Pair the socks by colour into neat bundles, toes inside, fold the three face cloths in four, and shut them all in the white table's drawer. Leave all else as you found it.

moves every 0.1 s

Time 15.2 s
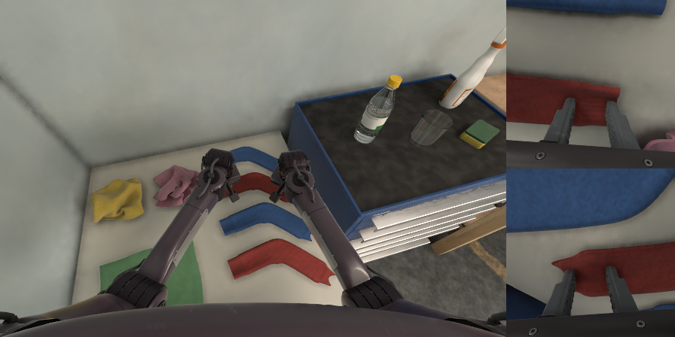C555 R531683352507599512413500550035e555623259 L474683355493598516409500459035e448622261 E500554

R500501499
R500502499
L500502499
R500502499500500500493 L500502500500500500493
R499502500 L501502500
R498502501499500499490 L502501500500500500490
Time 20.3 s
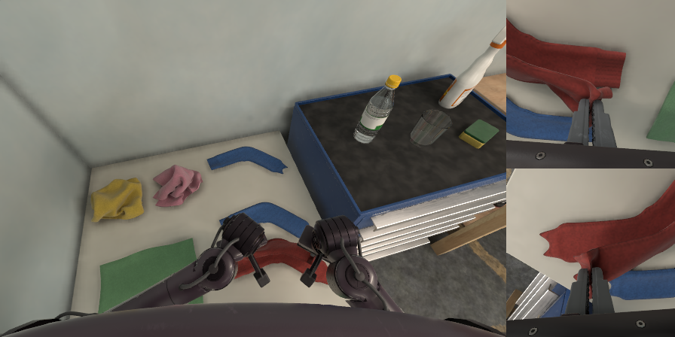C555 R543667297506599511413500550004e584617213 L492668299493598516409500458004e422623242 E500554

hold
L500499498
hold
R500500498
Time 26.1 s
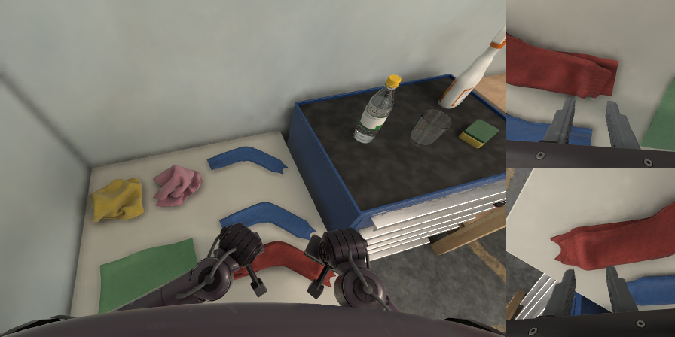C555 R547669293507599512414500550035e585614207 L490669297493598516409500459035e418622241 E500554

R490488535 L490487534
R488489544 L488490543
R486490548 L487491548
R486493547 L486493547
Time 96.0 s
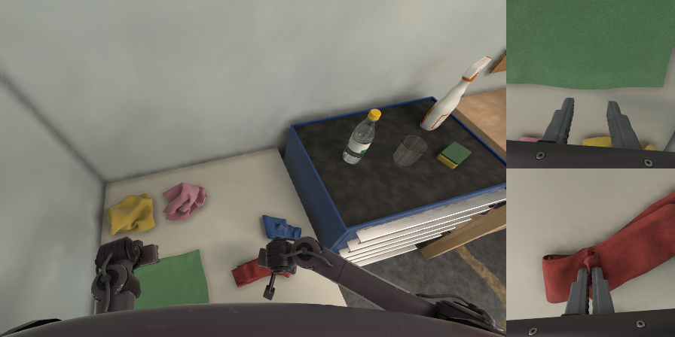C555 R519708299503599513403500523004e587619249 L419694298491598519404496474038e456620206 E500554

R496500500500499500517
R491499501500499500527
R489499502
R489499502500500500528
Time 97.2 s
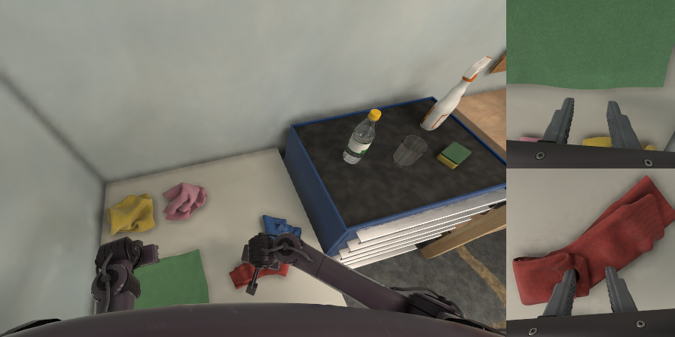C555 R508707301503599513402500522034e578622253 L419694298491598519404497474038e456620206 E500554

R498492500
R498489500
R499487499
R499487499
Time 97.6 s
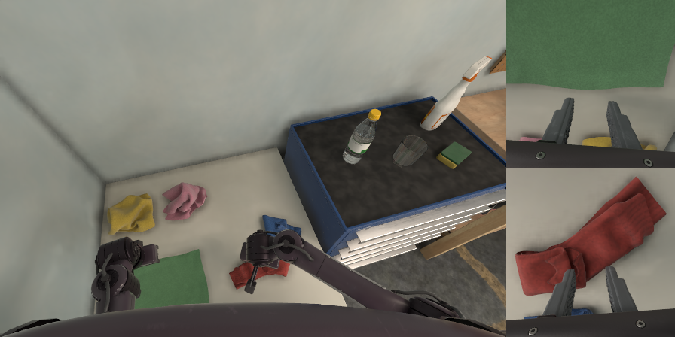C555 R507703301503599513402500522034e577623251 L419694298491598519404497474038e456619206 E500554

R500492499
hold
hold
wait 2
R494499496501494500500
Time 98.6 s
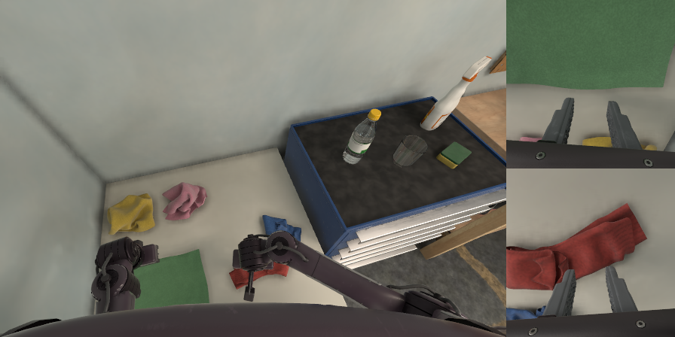C555 R500700298499599514400500499034e576622254 L419694298491598519404497474038e456619206 E500554

R487497491500485500500
R485497491500485500500
R485498490500485500500
R486498490500485500500
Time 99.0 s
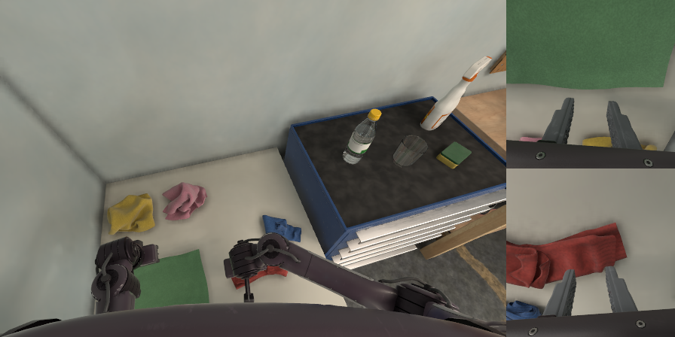C555 R494699294496599514403500475034e574622257 L419694298491598519404497474038e456619206 E500554

R487497492500486500500
R492498495500492500500
hold
hold
hold
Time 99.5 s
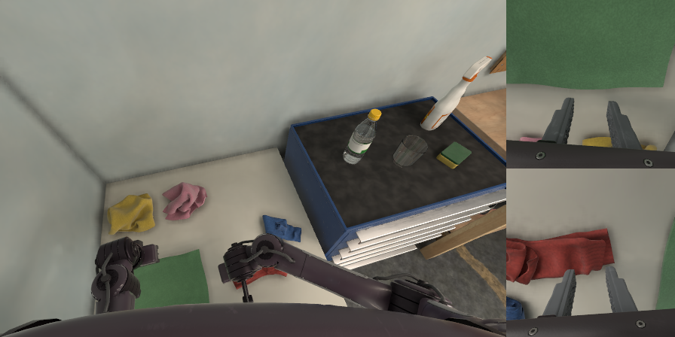C555 R491699292495599513406500466034e572622258 L419694298491598519404497474038e456619206 E500554

hold
R501507499500499500500
R500515498
R500518498
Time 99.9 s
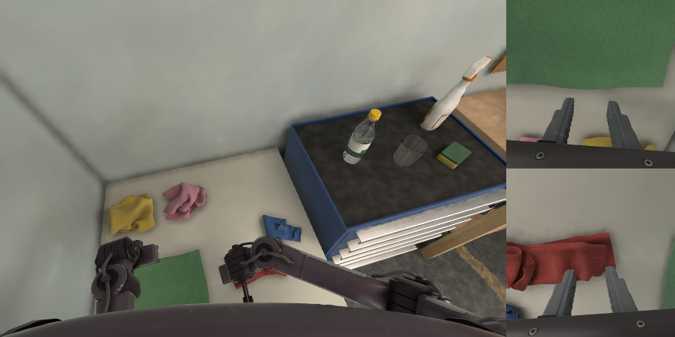C555 R491703292495599513406500465034e572621260 L419694298491598519404497474038e456619206 E500554

R500518498
R500518499500499500500
R500516498
R500509498
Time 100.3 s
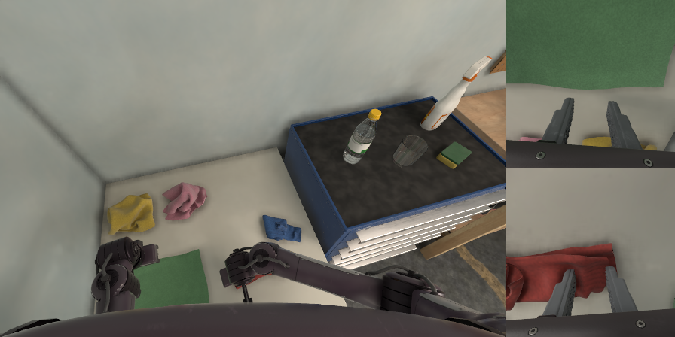C555 R491711292495599513407500464034e571621262 L419694298491598519404497474038e456619206 E500554

R501503499500500501497
R501500499500500501509
hold
hold
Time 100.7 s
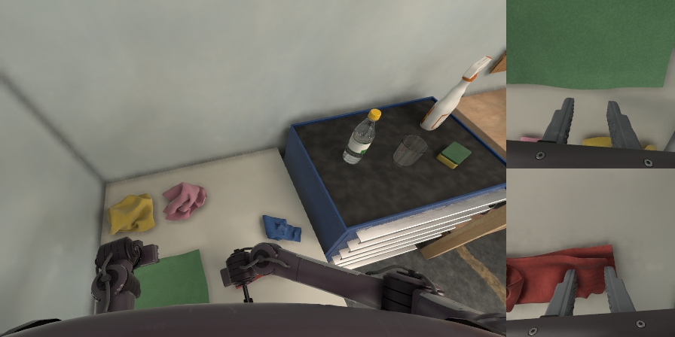C555 R491711292495599513407500464033e571621262 L419694298491598519404497474038e456620206 E500554

hold
hold
hold
hold
R501501499
R501502499
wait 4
R501502500
R501502500500500500492
R503502500
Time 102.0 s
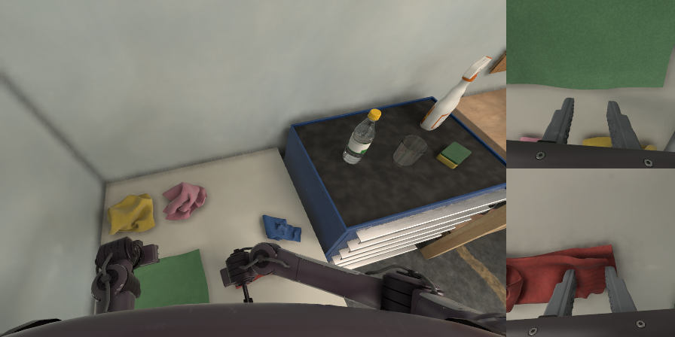C555 R491711292495599513407500464033e571621262 L419694299491598519404497474038e456620206 E500554

R504502500500500500490
R505502501
R505502501
R503501500500500500490
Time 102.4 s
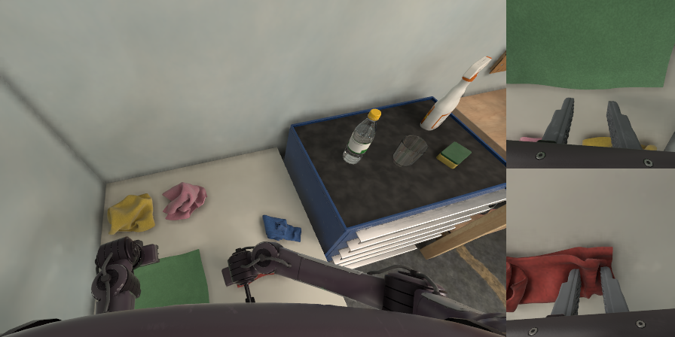C555 R492711293495599513407500464016e571621262 L419694298491598519404497474038e456620206 E500554

R504502500500500500490
R503502500500500500496
R504502500500500500493
R504502500
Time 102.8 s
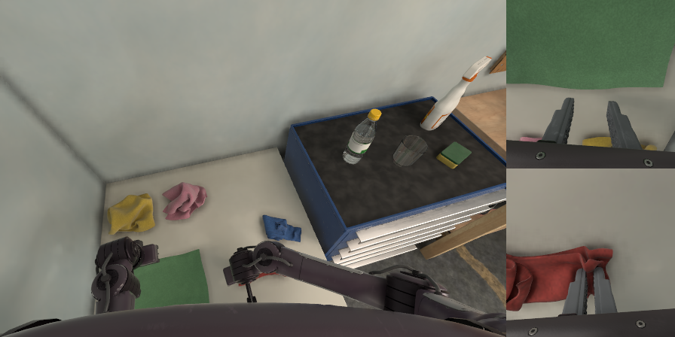C555 R493711293495599513407500464007e572621262 L419694298491598519404497474038e456620206 E500554

R504502500
R503503500
hold
hold
hold
hold
hold
hold
hold
hold
R503502500
hold
R503503500
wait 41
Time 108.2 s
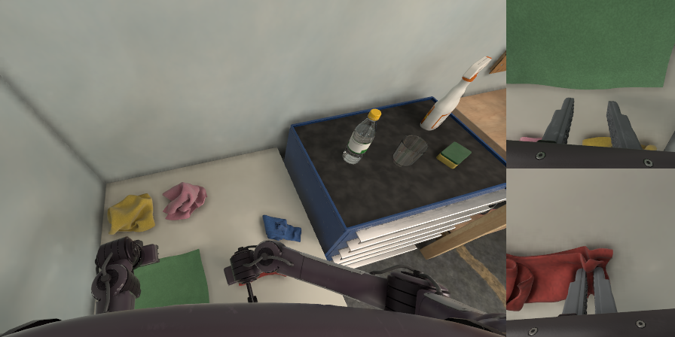C555 R493711293495599513407499464007e573621262 L419694299491598519404497474038e456620206 E500554

R505494501501502500500
R508487501501504499500
R508483501500505500500
R508482501500504500500
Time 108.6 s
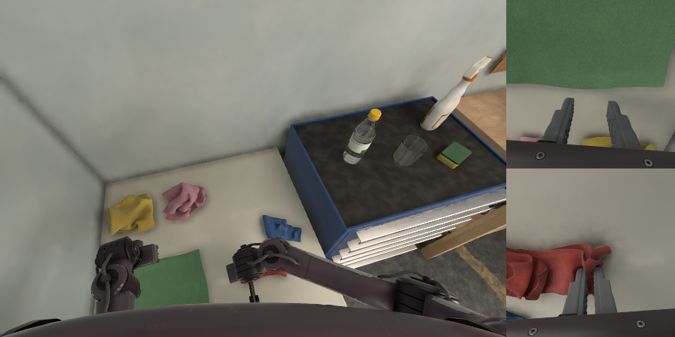C555 R496705293496599513405500469007e575621260 L419694298491598519404497474038e456620206 E500554

R509483502500504500500
R509484502500505500500
R512485503500505499500
R513486504500505499500
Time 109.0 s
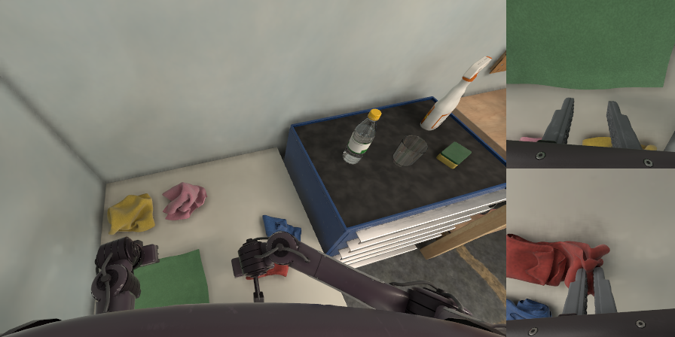C555 R501698295497599513403500476007e578621255 L419694298491598519404497474038e456619206 E500554

R514488505500505500500
R514490505500505500500
R516491505500505500500
R517492506501505500500
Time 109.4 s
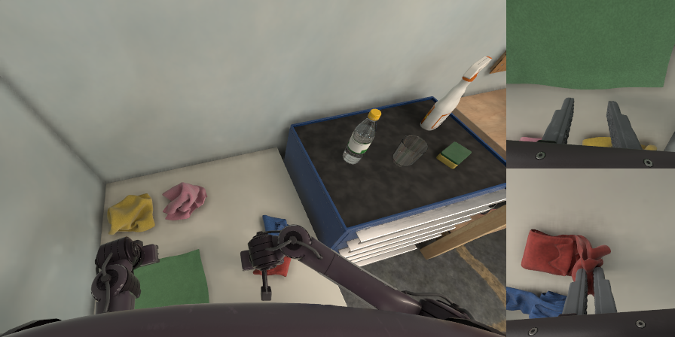C555 R507694298498599514401500483007e581622250 L419694298491598519404497474038e456620206 E500554

R517495506501505500500e508498497
R518497505500505500500e507498497
R519499501500505500500
R518502497500506500500
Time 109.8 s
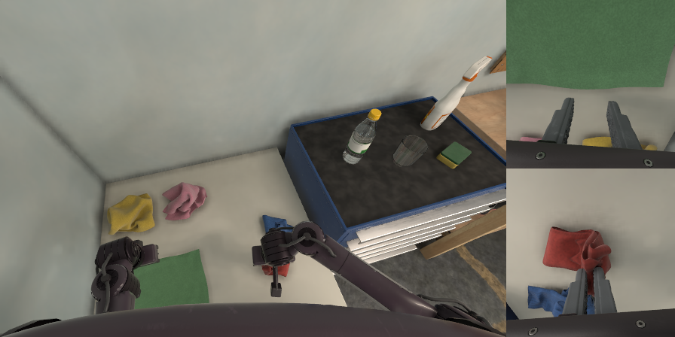C555 R515693299499599514400500491007e585621248 L419694298491598519404497474038e456619206 E500554

R518504496500506500500
R517506496500506500500
R516510496500506500500
R514513497500506500500
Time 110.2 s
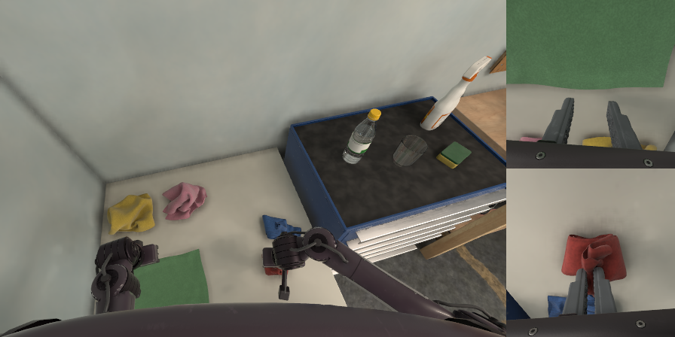C555 R522697298500599514400500501007e590618246 L419694298491598519404496474038e456620206 E500554

R512514498500506500500
R509515498500506500500
R505517499501506500500
R504517499501506500500
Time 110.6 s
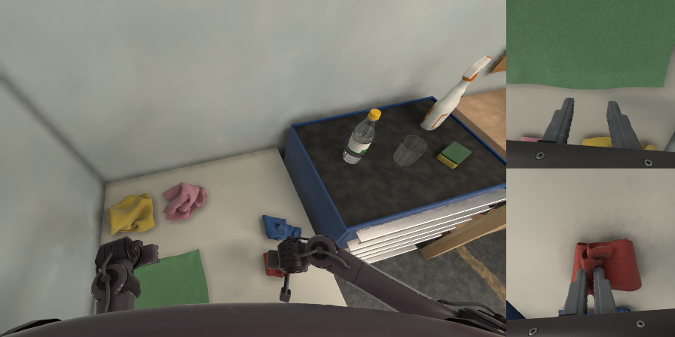C555 R525704298502599514400500510007e593617246 L419694298491598519404496474038e456620206 E500554

R502510499500504500500
hold
hold
hold
R505500498500500500516
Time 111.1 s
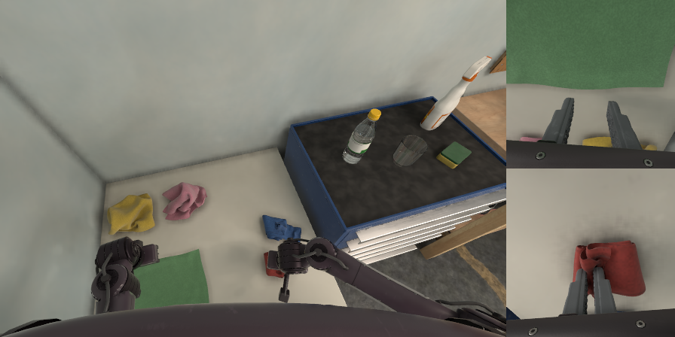C555 R526706298502599514401500512007e593617246 L419694298491598519404496474038e456620206 E500554

R509501498500500500526
R511501498
R511500498
R512500497e510494501
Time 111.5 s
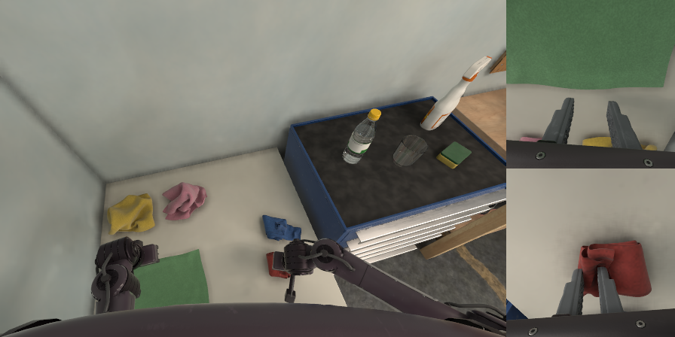C555 R530706297502599514401500512023e596616245 L419694298491598519404496474038e456620206 E500554

R512500497500500500512
R511500498
R510500498
R507499498
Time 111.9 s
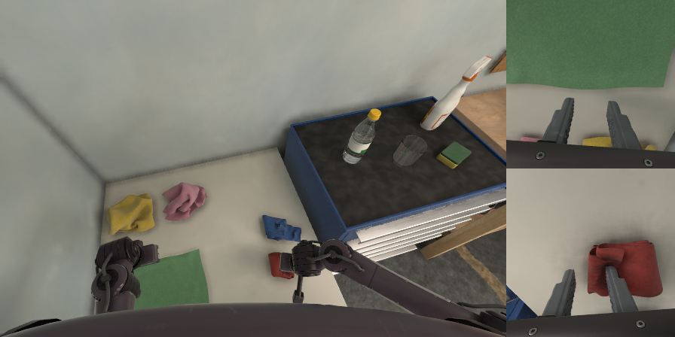C555 R535706297502599514401500512035e599613245 L419694298491598519404496474038e456620206 E500554

R504498498
R502495499
R501492499
R501489499
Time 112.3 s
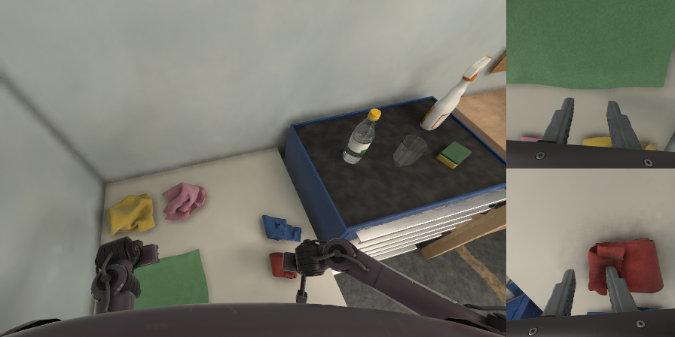C555 R536704296502599514401500512035e600613244 L419694298491598519404496474038e456620206 E500554

R502487499
R501486499
R500486499
R500491499
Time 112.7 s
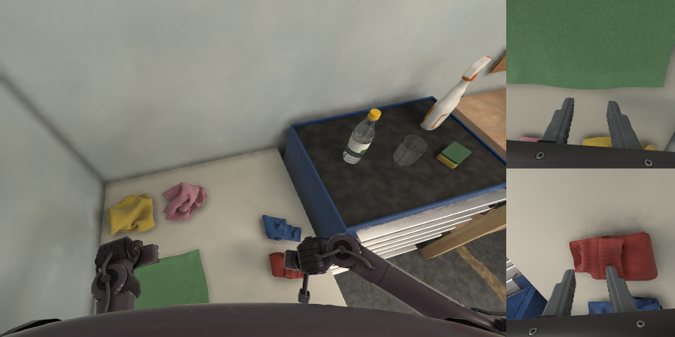C555 R537698296502599514401500512035e601612242 L419694298491598519404496474038e456620206 E500554

hold
hold
hold
hold
R495496516
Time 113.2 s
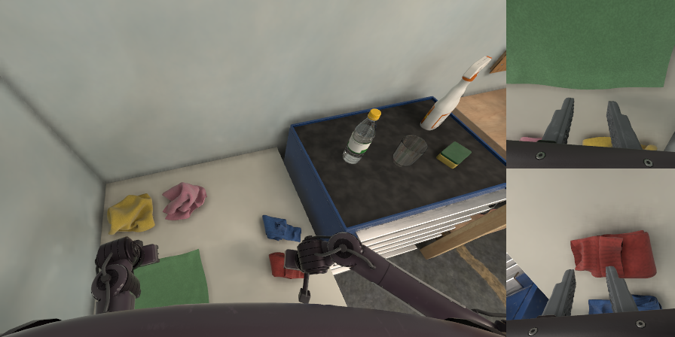C555 R537698296502599514401500512035e601612242 L419694298491598519404496474038e456620206 E500554

R491493533499500500500
R489492540498501500500e468515522
R489493540498501500500e469511526
R489492540e470508528
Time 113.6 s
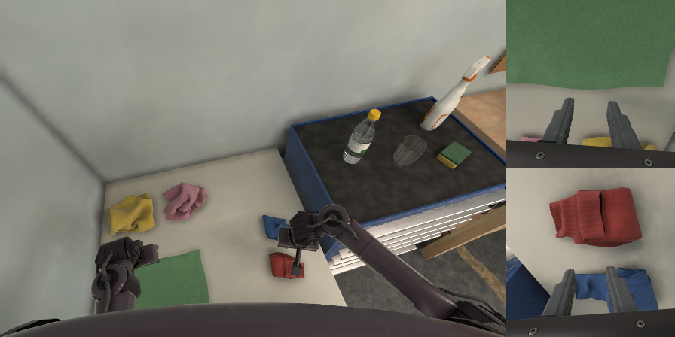C555 R533695313502599512401500513035e589618250 L419694298491598519404496474038e456620206 E500554

R489492539498500500500e471505530
R490491539498501500500
R490492536
R494495521
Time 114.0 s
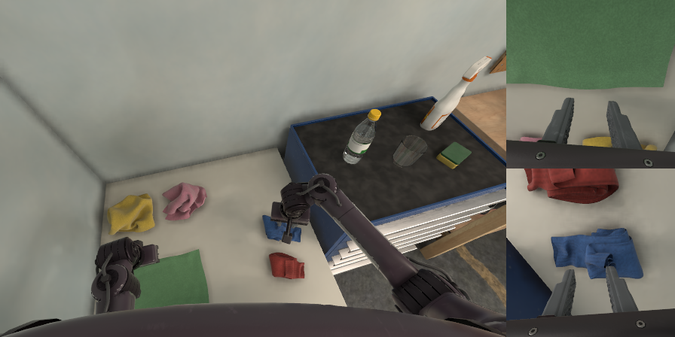C555 R528692330502600509401500514035e577619263 L419694298491598519404496474038e456619206 E500554

R498497506500500500500
hold
hold
R501500499
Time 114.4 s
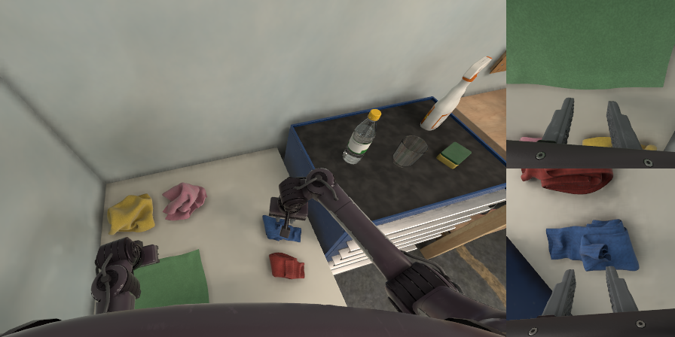C555 R527691332502600509401500514035e575619264 L419694298491598519404496474038e456619206 E500554

hold
R493504501500500498488
R481511502501500495500
R474515503501500493475
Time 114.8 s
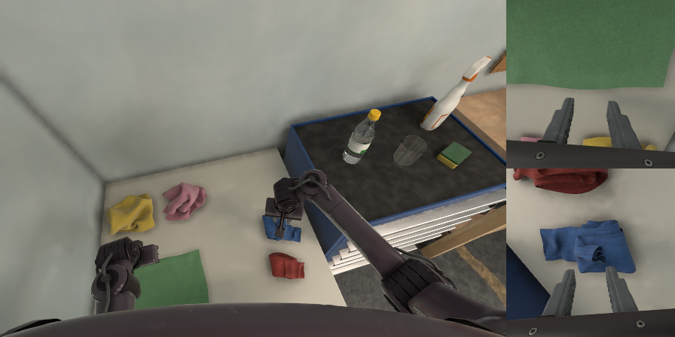C555 R523694332505599509401504514035e572619267 L419694298491598519404496474038e456619206 E500554

R477515503501501492500
R484515502501501493468
R491514500501500494500
R498513500501500495500
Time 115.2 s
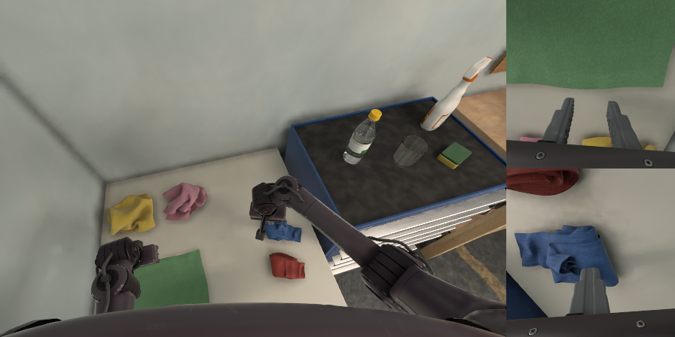C555 R517701333516598510402515514000e565617272 L419694298491598519404497474038e456619205 E500554

R503514499
R506512499
R507507498
R508503498
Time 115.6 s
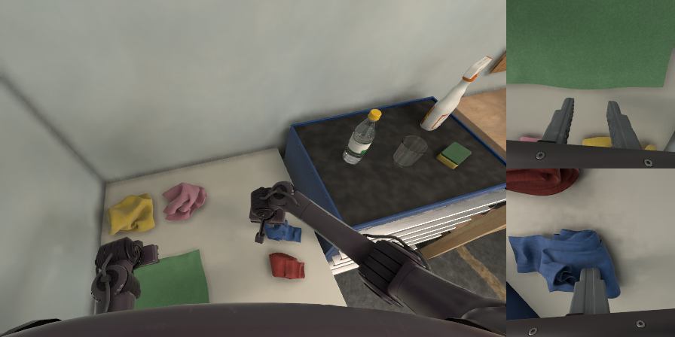C555 R518706333519598510403517515000e565616274 L419694298491598519404497474038e456619206 E500554

R510501497
R512500497
R513501497
R513501497
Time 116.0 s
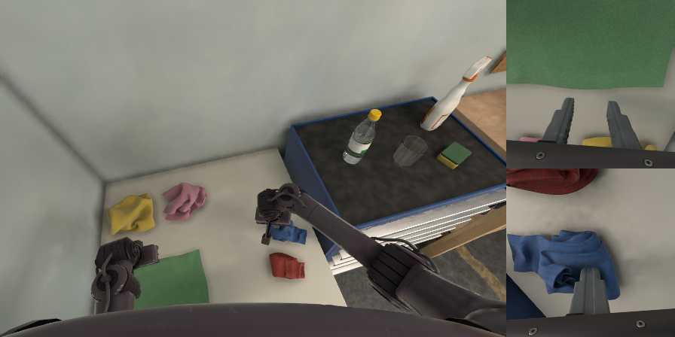C555 R523707333518598510403517515000e568617272 L419694298491598519404497474038e456619206 E500554

R512501498
R511501498
R511502497
R512502497e508498501
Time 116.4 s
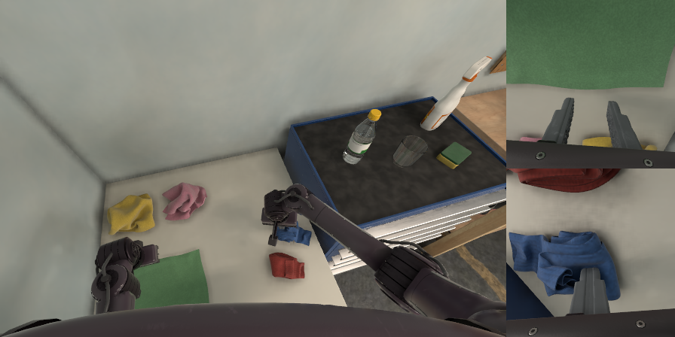C555 R528708332518598511402517515000e572617271 L419694298491598519404497474038e456619206 E500554

R512502497
R513501498
R514502497
R514502497
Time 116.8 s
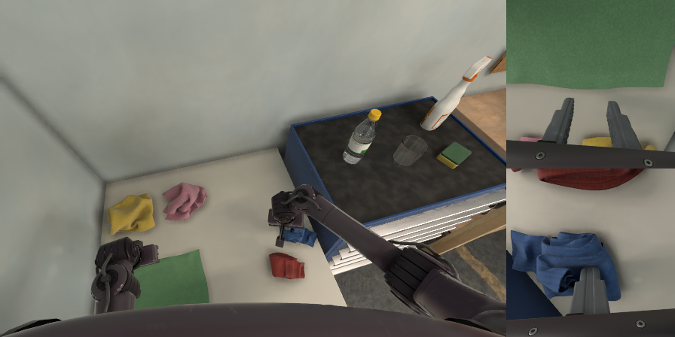C555 R533708331518598511402517515000e576616270 L419694298491598519404497474038e456619206 E500554

R514502497
R511502497
R508502498
R504499498
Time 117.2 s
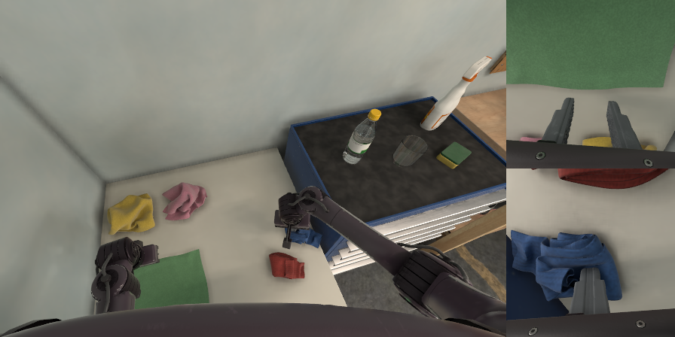C555 R538709331518598511402517515000e579616269 L419694298491598519404497474038e456619206 E500554

R502494499
R500487499
R498479498
R496474497
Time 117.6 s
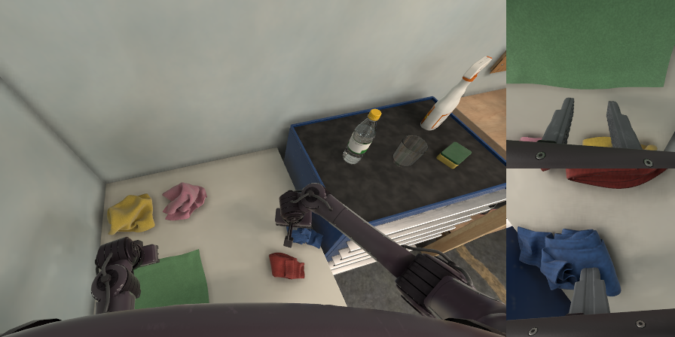C555 R538703330518598510402517515000e580616267 L419694298491598519404496474038e456619206 E500554

R495470498e494504497
R495475498
R497487500
hold
